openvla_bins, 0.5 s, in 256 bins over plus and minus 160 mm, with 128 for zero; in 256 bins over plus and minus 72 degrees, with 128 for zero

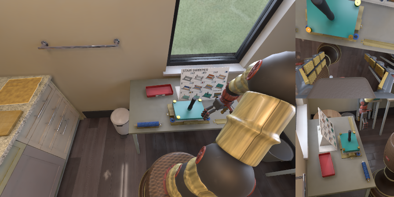R 443 116 849, 0 61 80, 96 -21 16, 132. Base. Camera 951, 0 -60 -80

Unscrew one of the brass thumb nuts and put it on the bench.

135 113 176 128 151 157 178 128 128 128
